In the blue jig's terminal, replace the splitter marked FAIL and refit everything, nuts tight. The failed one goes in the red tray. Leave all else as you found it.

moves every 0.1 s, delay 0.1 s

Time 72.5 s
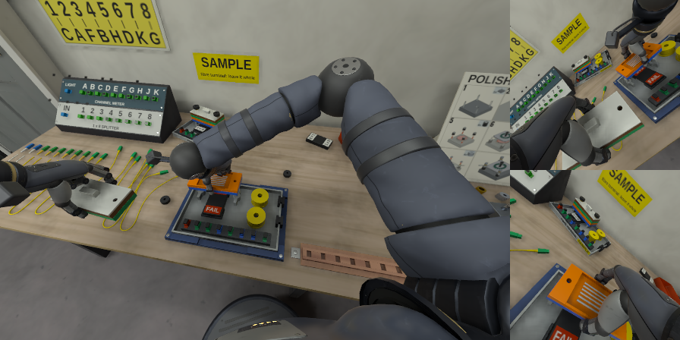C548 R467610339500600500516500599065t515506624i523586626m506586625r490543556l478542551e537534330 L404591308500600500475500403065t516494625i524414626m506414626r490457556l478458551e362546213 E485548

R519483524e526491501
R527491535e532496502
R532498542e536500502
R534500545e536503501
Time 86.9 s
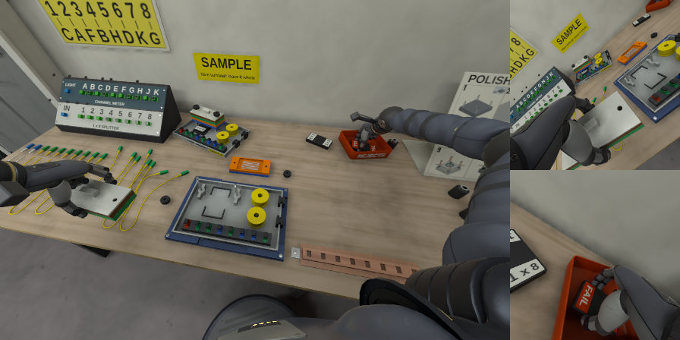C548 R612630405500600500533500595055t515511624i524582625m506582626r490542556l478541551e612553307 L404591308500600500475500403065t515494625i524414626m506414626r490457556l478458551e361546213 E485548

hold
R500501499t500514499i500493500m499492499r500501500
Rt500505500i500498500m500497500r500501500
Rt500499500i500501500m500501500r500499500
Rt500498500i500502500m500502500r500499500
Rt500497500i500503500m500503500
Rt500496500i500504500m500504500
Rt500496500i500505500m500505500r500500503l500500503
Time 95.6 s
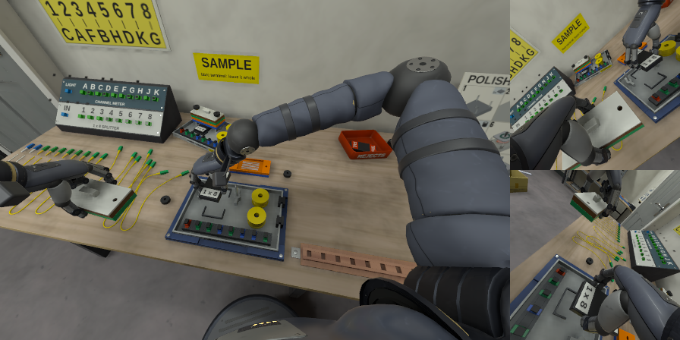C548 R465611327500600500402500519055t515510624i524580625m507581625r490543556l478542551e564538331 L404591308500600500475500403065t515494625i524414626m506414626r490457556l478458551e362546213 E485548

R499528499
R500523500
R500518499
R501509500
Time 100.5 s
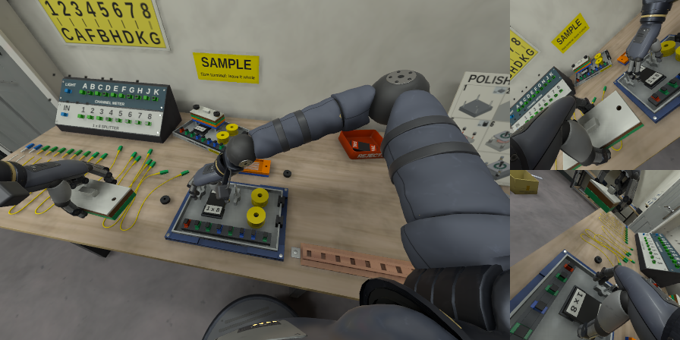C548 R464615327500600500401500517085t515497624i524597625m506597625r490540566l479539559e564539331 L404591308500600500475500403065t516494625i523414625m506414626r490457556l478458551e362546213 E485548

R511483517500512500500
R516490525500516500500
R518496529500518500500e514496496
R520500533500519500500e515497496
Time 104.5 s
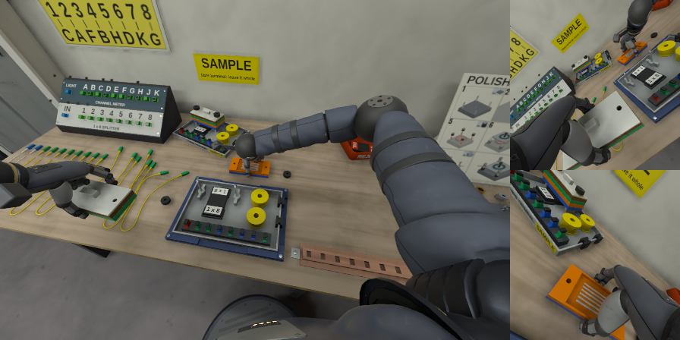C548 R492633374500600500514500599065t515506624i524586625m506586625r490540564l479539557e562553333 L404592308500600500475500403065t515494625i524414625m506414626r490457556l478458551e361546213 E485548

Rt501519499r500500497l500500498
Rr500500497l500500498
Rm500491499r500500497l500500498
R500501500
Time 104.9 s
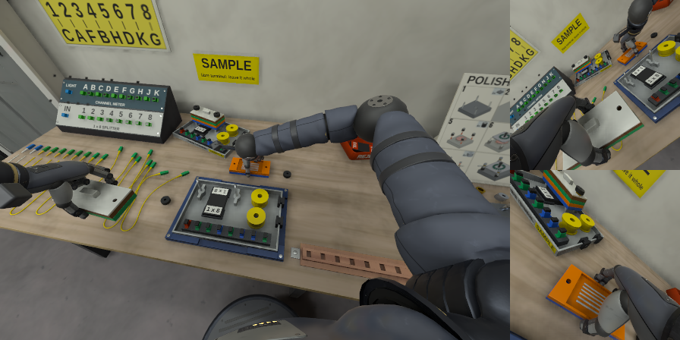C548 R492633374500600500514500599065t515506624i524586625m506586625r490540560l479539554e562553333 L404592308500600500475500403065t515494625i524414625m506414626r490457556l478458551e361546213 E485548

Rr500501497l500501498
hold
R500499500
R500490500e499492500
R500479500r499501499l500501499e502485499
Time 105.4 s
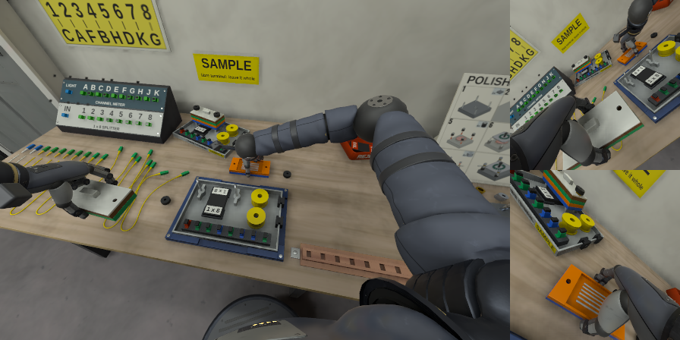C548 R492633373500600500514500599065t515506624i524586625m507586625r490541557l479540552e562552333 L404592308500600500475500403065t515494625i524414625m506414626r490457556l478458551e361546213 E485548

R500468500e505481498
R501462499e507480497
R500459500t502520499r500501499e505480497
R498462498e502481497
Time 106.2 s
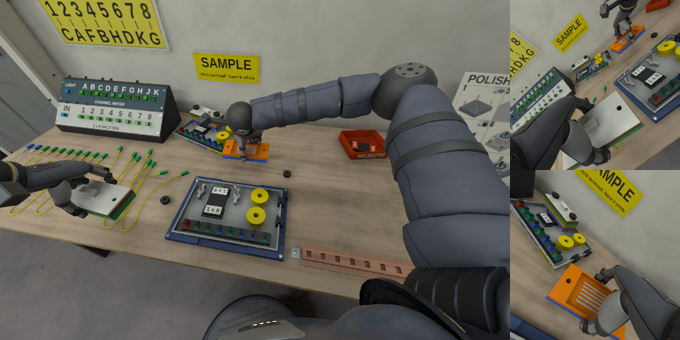C548 R486606366500600500515500599065t515506624i524586625m507586625r490543556l478541551e560537331 L404591308500600500475500403065t515494625i524414625m506414626r490457556l478458551e361546213 E485548

R470501460
R470501461
R472501463499501500500
R475502466e468499498
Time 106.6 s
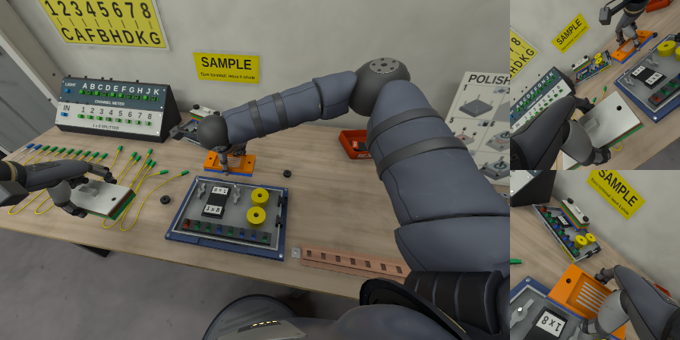C548 R474606349500600501516500599065t515506624i524586625m507586625r490543556l478541551e546537331 L404591308500600500475500403065t515494625i524414625m506414626r490457556l478458551e361546213 E485548

R481505474
R488507484
R495505493
R500502499500500500500
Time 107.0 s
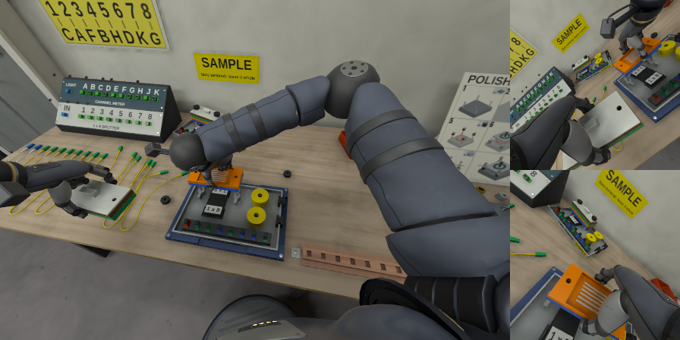C548 R467609339500600500516500599065t515506624i524586625m507586625r490543556l478541551e538538331 L405591308500600500475500403065t515494625i524414625m506414626r490457556l478458551e362546213 E485548

R501500500
hold
R500499500
hold
Lt501483499m499509499
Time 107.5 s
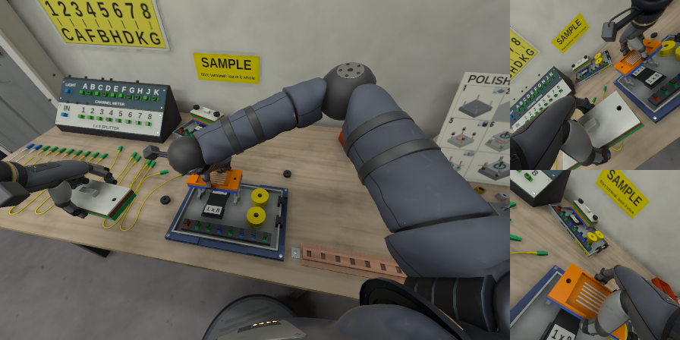C548 R467609339500600500516500599065t515506624i524586625m507586625r490543556l478541551e538538331 L404591308500600500475500403065t515494625i524414625m506414626r490457556l478458551e362546213 E485548

hold
hold
R500500500499500501500
R499501501497501502500
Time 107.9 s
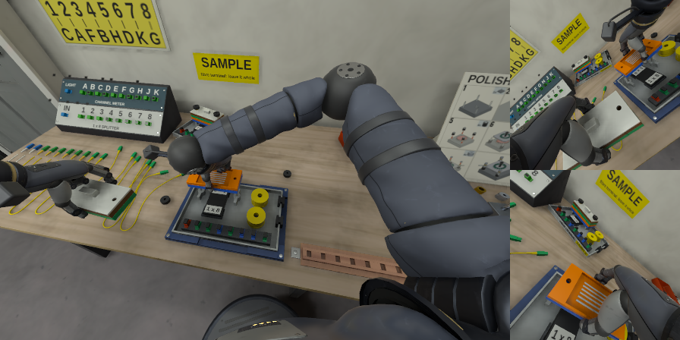C548 R467609339499600499516501599065t515506624i524586625m507586625r490543556l478541551e539538331 L404591308500600500475500403065t516494625i524414625m506414626r490457556l478458551e362546213 E485548

R499502501497501502500
R500503500
R500503500499500500500
R501501501
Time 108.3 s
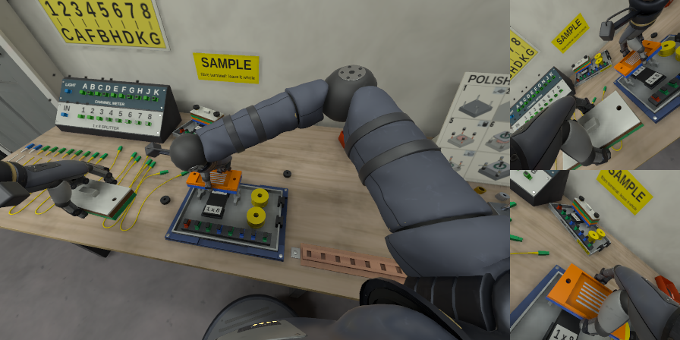C548 R466610339498600496517504598065t515506624i524586625m507586625r490543556l478541551e539540331 L404591308500600500475500403065t516494625i524414625m506414626r490457556l478458551e361546213 E485548

R501500502
R499500501
R498501499
R498500497
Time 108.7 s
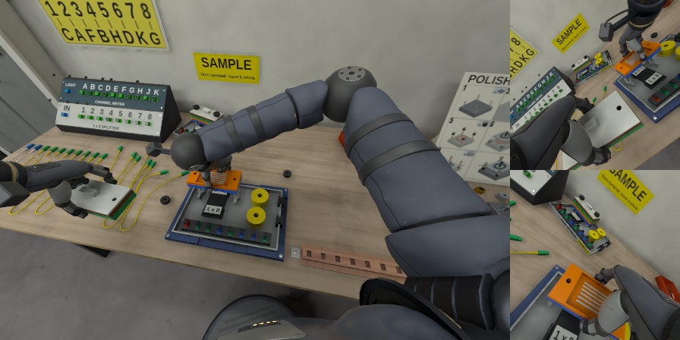C548 R466610339498600496517504598065t515506624i524586625m507586625r490543556l478541551e539540331 L404591308500600500475500403065t516494625i524414625m506414626r490457556l478458551e361546213 E485548

R500500497
R502500498
R502500499
R502500500
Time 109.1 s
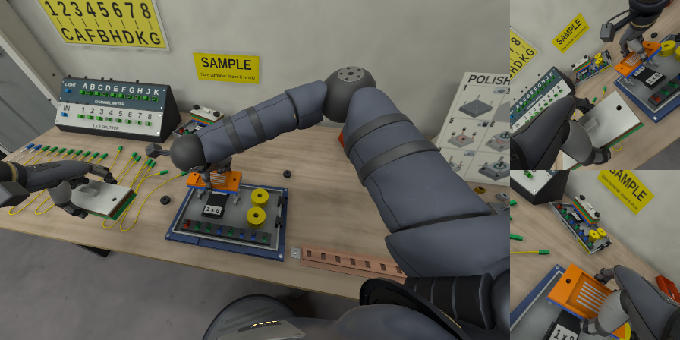C548 R466611339498600496517504598065t515506624i524586625m507586625r490543556l478541551e539540331 L404591308500600500475500403065t516494625i524414625m506414626r490457556l478458551e361546213 E485548

R501500500
R500500501
R499500501
R499500500
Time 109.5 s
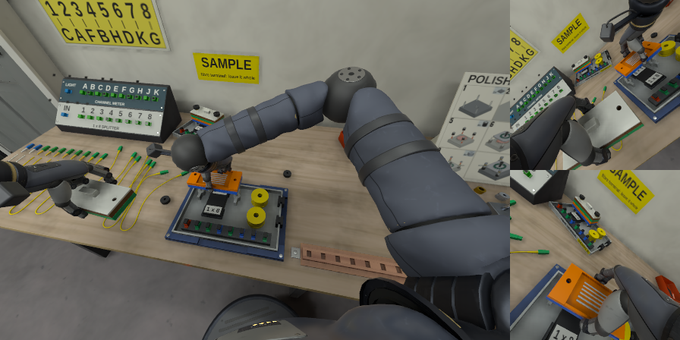C548 R466611339498600496517504598065t515506624i524586625m507586625r490543556l478541551e540540331 L404591308500600500475500403065t516494625i524414625m506414626r490457556l478458551e361546213 E485548

R500501499
R501503499
R501505500t503519499i498489500r500501500
R500505500
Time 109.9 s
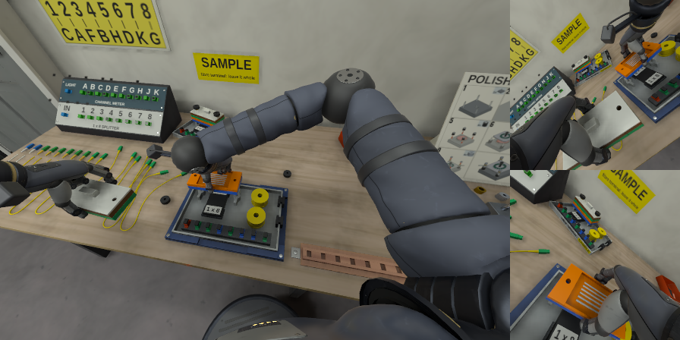C548 R466612339498600496517504598065t515506624i524586625m507586625r490543556l478541551e539541331 L404591308500600500475500403065t516494625i524414625m506414626r490457556l478458551e361546213 E485548

R500505500
R500505499
R500505499
R500506499
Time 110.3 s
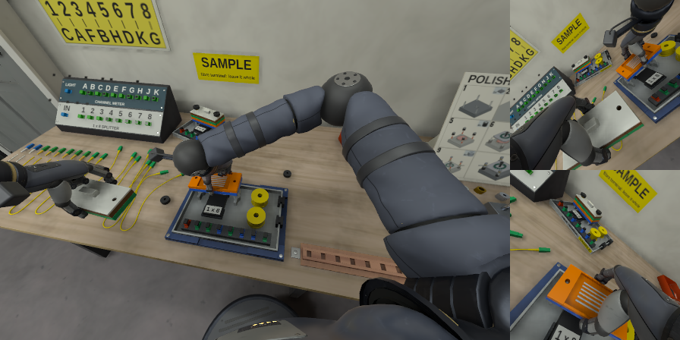C548 R466614339498600496517504598065t516506624i524586626m507586625r490543556l478541551e539542332 L404591308500600500475500403065t516494625i524414625m506414626r490457556l478458551e361546213 E485548

R501506500
R500500500
hold
R500500500
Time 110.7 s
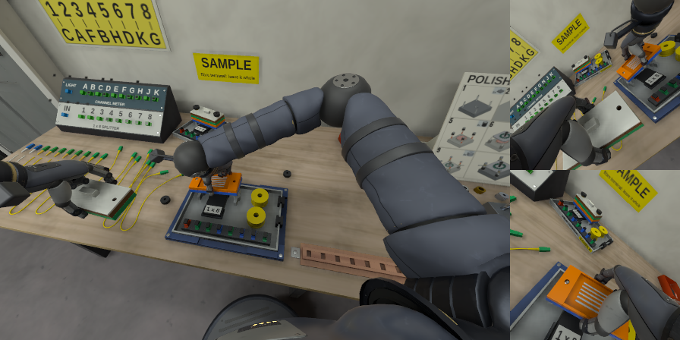C548 R466615339498600496517504598065t515506624i524586626m506586625r490543556l478541551e539543332 L404591308500600500475500403065t516494625i524414625m506414626r490457556l478458551e361546213 E485548

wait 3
Rt501519499
hold
R501498500 Lt499483499m500509499
R501498501501501500500
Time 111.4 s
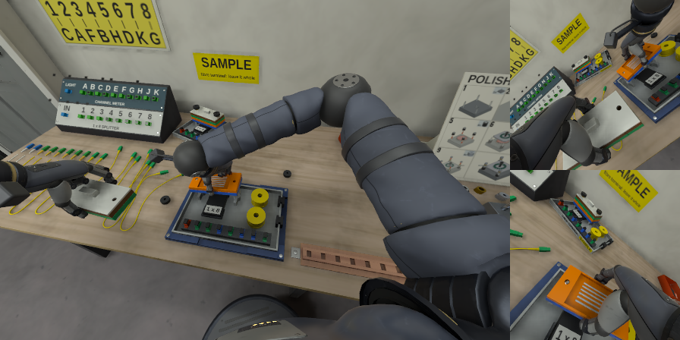C548 R466614339498600496517504598065t515506624i524586626m506586625r490543556l478541551e539543332 L404591308500600500475500403065t516494625i524414625m506414626r490457556l478458551e362546213 E485548

R502499502
R501500502
R498500501
R497500499
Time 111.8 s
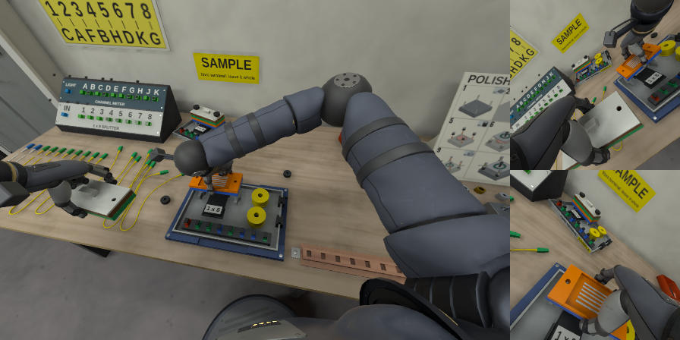C548 R466614340498600497518503598065t515506624i523586626m506586625r490543556l478541551e539543332 L404591308500600500475500403065t515494625i524414625m506414626r490457556l478458551e361546213 E485548

R498499497
R500500496
R502500497
R503500499 Lt501483499
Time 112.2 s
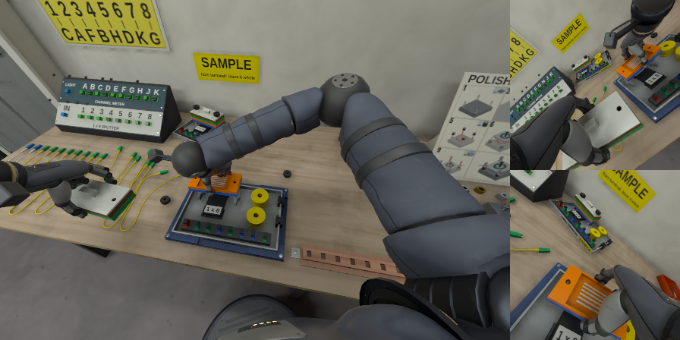C548 R466614339498600497518503598065t514506624i524586626m507586625r490543556l478541551e539543331 L404591308500600500475500403065t515494625i524414625m506414626r490457556l478458551e362546213 E485548

R503500501
R501500501
R499500501
hold
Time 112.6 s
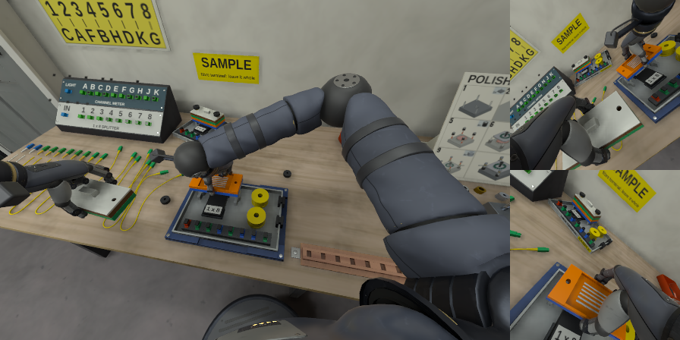C548 R466614339498600497517503598065t515506624i524586626m506586625r490543556l478541551e539543332 L404591308500600500475500403065t515494625i524414625m506414626r490457556l478458551e361546213 E485548

R499500500
R500500499
hold
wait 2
R500502499
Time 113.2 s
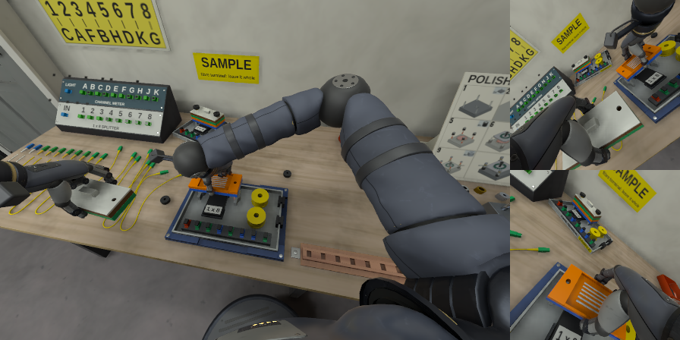C548 R466615339498600497517503598065t515506624i524586626m506586625r490543556l478541551e539543332 L404591308500600500475500403065t515494625i524414625m506414626r490457556l478458551e361546213 E485548

R500504500
R501505500 Lt502483499
R501505500
R500505499
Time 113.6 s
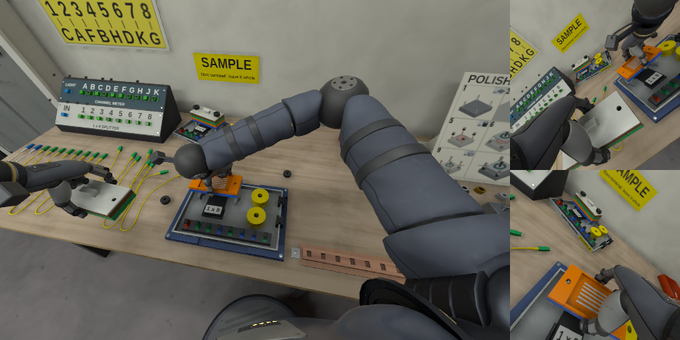C548 R466616339498600497517503598065t515506624i524586626m506586625r490543556l478541551e539544332 L404591308500600500475500403065t516494625i524414625m506414626r490457556l478458551e361546213 E485548

R500505499
R500505500
R500505500
R500505500
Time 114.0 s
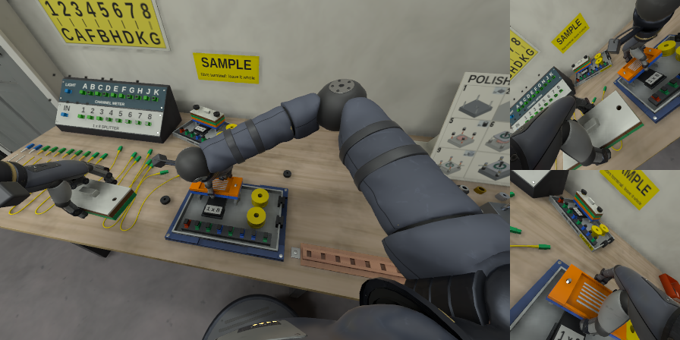C548 R466619339498600497518503598065t515506624i524586626m506586625r490543556l478541551e538546332 L404591308500600500475500403065t516494625i524414625m506414626r490457556l478458551e361546213 E485548

R501505500
R501505499i500490499m499491499
R500505499
R500505500
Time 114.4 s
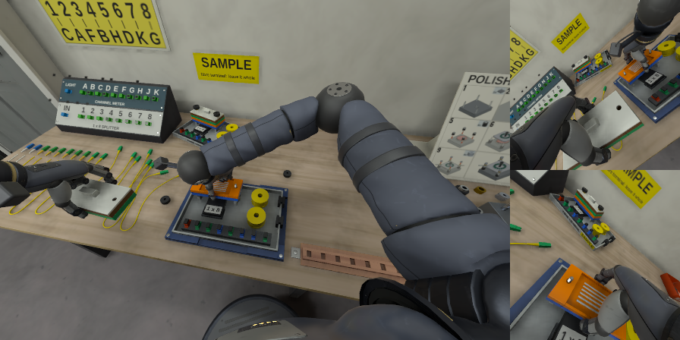C548 R466621339498600497518503598065t515506624i524586626m506586625r490543556l478541551e538547332 L404591308500600500475500403065t516494625i524414625m506414626r490457556l478458551e361546213 E485548

R500505500
R500504500
R500504500
R500505500e499501500
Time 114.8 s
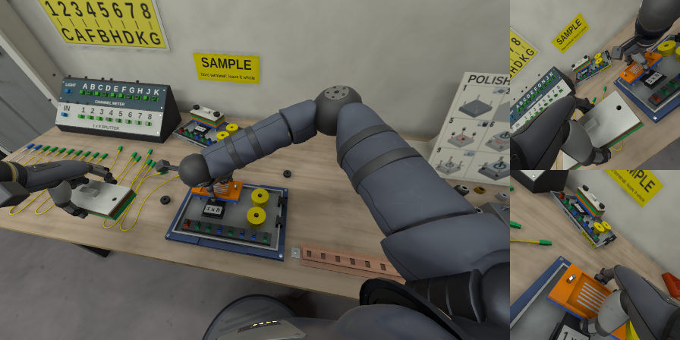C548 R466623339498600497518503598065t515506624i524586625m506586625r490543556l478541551e538549332 L404591308500600500475500403065t516494625i524414625m506414626r490457556l478458551e361546213 E485548

R500505499e499501500
R500503499e500499500
hold
Lt499483499i499509500
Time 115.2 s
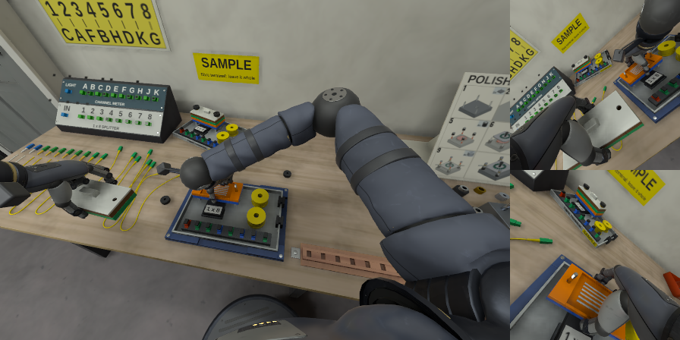C548 R466625339498600497517503598065t515506624i524586625m506586625r490543556l478541551e537548332 L404591308500600500475500403065t516494625i524414625m506414626r490457556l478458551e361546213 E485548

R500501500
hold
Rt501509500i500495500m500496500
R500502500t500499500i500501500m500501500
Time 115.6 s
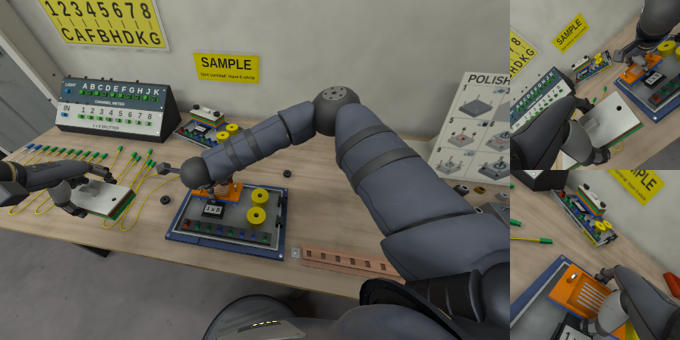C548 R466625339498600497517503598065t515506624i524586625m506586625r490543556l478541551e537549332 L404591308500600500475500403065t515494625i523414625m506414626r490457556l478458551e361546213 E485548

Rt500498500i500502500m500502500
R501501500499500500500t500498500i500503500m500503500
Rt500497500i500504500m500504500
R500500500t500492500i500509500m500508500r500498502l500499501
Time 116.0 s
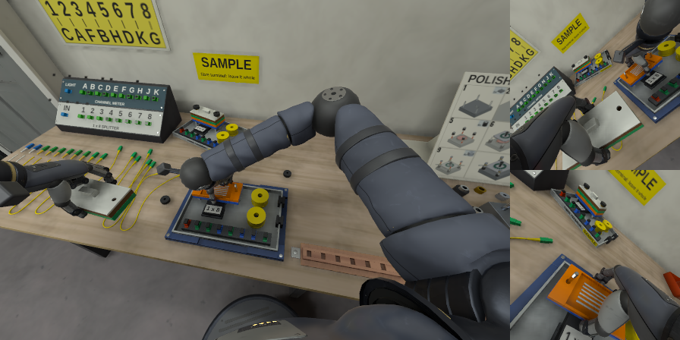C548 R466625339498600496518504598070t515503624i524589625m506589625r490543556l478541551e537549332 L404591308500600500475500403065t515494625i523414625m506414626r490457556l478458551e362546213 E485548

Rt500494500m500507500r500498504l500499503
Rm500505500r500498507l501497504
Rl501499505
R500496500r500500502
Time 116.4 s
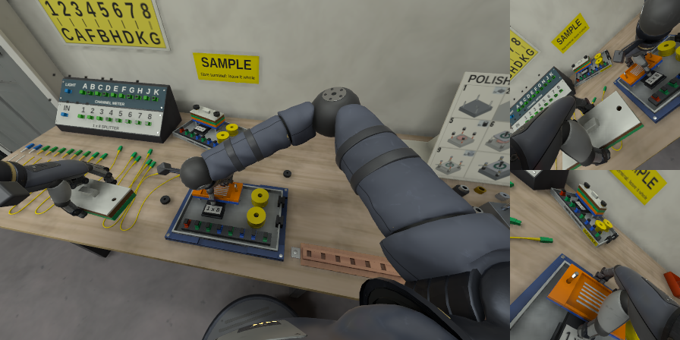C548 R466625339498600496518504598085t514497624i524597625m506596625r490541561l479539554e537549332 L404591308500600500475500403065t515494625i523414625m506414626r490457556l478458551e362546213 E485548

R501490500i499500500r500500502l500500502
R501485500r500500502l500500502 L505501502
R500481500 L513503506
R504474501500497500500r500500502l500500502 L523505511500499500500
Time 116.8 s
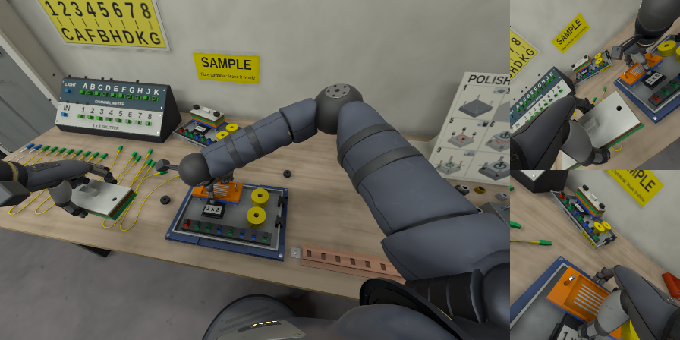C548 R466621339498600496517504598085t514497624i523597625m506597625r490541564l478539558e538546332 L406591309500600500475500403065t515494625i523414625m506414626r490457556l478458551e362544216 E485548

R512465505501493500500e520475499 L533507516
R525467510501489500500 L541509519500498500500
R539477515501487500500 L544510520
R549489519500488500500 L545511521500499500500e515482553
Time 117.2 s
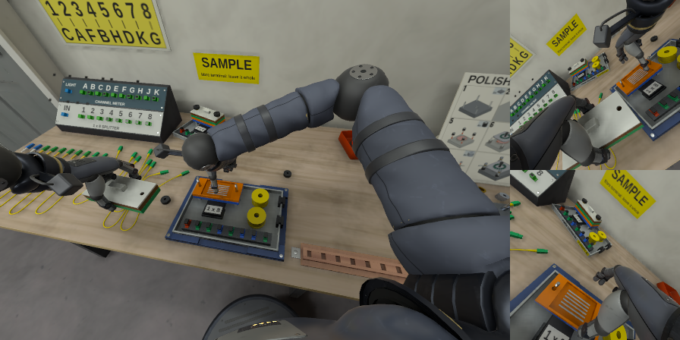C548 R474608342499600498505502600085t514497624i523597625m506597625r490541566l478539559e554537332 L421595316500600500477500403065t515494625i523414625m506414626r490457556l478458551e364537234 E485548

R552497520500489499500 L545511522500498500500t502483499e518483553
R551499520501489499500 L544511521501498500500e522488552
R551500519501489500500 L543510521501498500500e525494551
R551500519501490500500 L543510521e528497549
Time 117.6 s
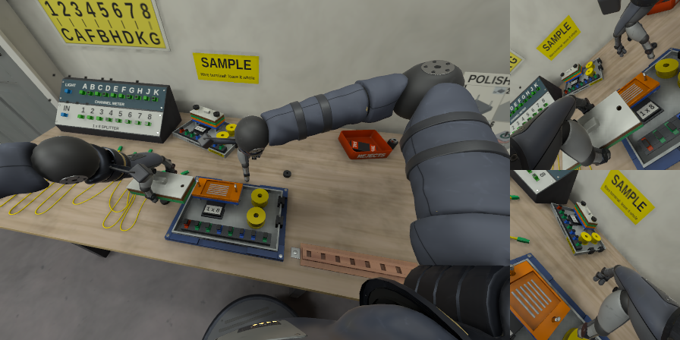C548 R496606351500600498488502599085t514497624i523597625m506597625r490541566l478539559e582538326 L440600325500600500479500402065t516494625i523414625m506414626r490457556l478458551e373531257 E485548

R551500520501490500500 L544511521500498500500e531500547
R550500520501490500500 L542511520e532503542
R548500519501490500500 L539511519501498499500e533504537
R540499515501491500500 L531510515
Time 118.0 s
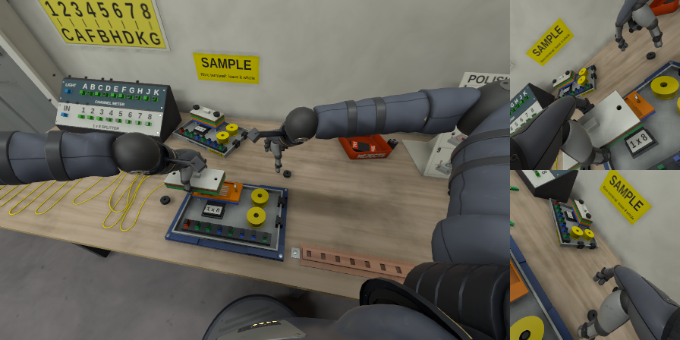C548 R518606360499600500473500596085t514497624i523597625m506597625r490541566l478539559e604541313 L458605335499600500482500402065t516494625i523414625m506414626r490457556l478458551e387532277 E485548

R529499511500494499500 L520510509t499483499
R516500506500497499500 L509508504500499500500
hold
R500500500 L499500500
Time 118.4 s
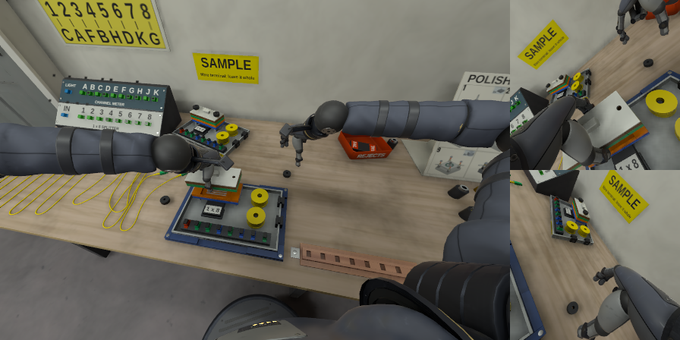C548 R529606365500600500465500594085t514497624i523597625m506597625r490541566l478539559e610543308 L466609339500600500484500401065t515494625i523414625m506414626r490457556l478458551e392534282 E485548

hold
L500500500
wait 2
Rt501501500i500499500m500499500
R500501499t501509500i500490500m500491500
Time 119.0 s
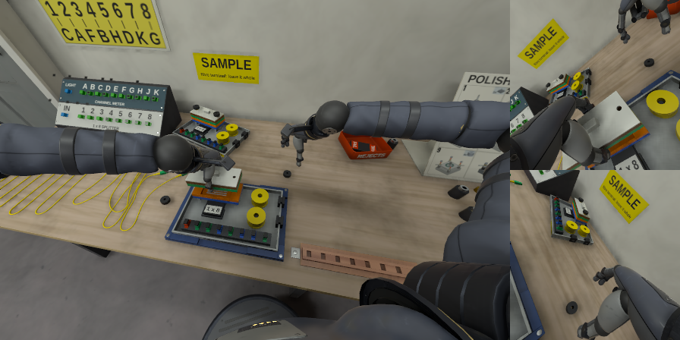C548 R529606365500600500465500594085t515497624i523597625m506597625r490541566l478539559e610543308 L466609339500600500484500401065t515494625i523414625m506414626r490457556l478458551e392534282 E485548

R500503499t500512500i500487500m500488500 L500501500500501501500
R500505500t500512500i500488500m500488500 L501502500
R500506500t500511500i500488500m500488500 L501502500
R500506500t500510500i500495500m500495500 L501501500500500501500
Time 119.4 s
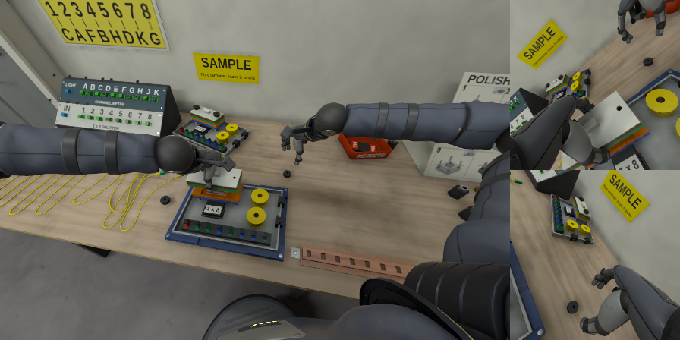C548 R529608365500600500465500594056t515511624i523582625m506582625r490541566l478539559e610544308 L466610339499600500483500402065t515494625i523414625m506414626r490457556l478458551e393535283 E485548

R500505500t500503500i500495500m500495500 L500501500
R500505500t500503500i500497500m500496500 L500501500
R500506500t500500499i500499500m500498500 L500502500
R500506500t500507499i500497500m500497499r500500499l501500499
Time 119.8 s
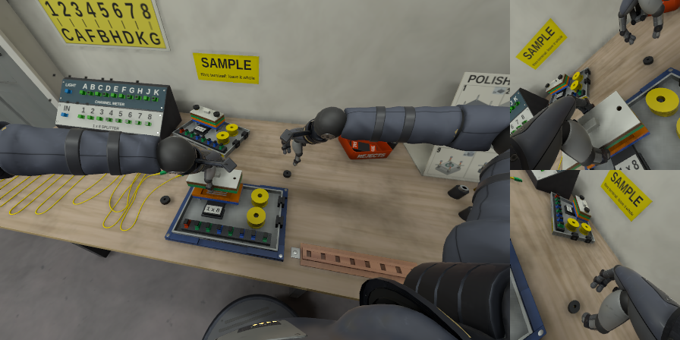C548 R529611365500600500465500594045t515516624i523577625m506577625r490541566l478539559e610545309 L466611339498600500483500402065t515494625i523414625m506414626r490457556l478458551e393535283 E485548

R500506500t500501500i500499500m500499500r500499500l501500500 L501501500
R500505499t500507499i500496499m500496499r500500499l500500499
R500505499t500499500i501500500m500500501r500500501l500500501 L501500501
R500506499i500501500m500501500
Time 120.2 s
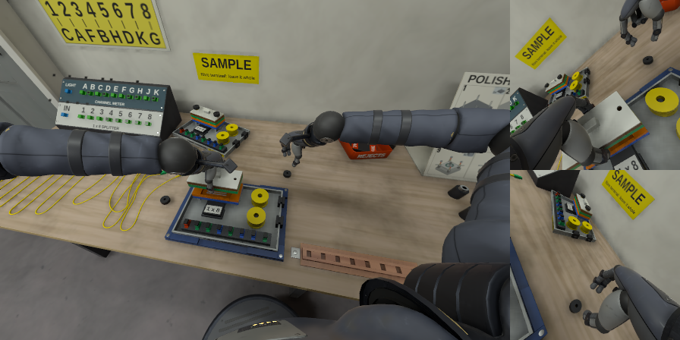C548 R529613365500600500465500594038t515521623i524574625m506574625r490540565l479539559e610546309 L467611339498600500483500402065t515494625i523414625m506414626r490457556l478458551e393535283 E485548

R500506500t500497501 L500499501
R500505500i500501500e499498501
R500505500 L498500500
R499505500
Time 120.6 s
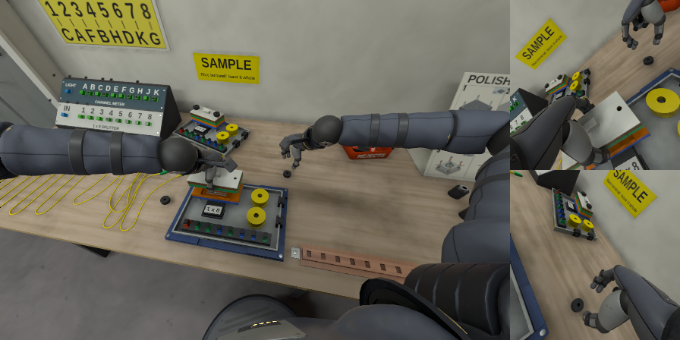C548 R529616365500600500465500594043t515518624i524576625m506576625r490541566l479539560e609546309 L467611340498600500483500402065t515494625i523414625m506414626r490457556l478458551e393535283 E485548

R500506500 L498500499t502483499
R500506500 L499500499
R500506500 L500500498
R500505500 L500500498
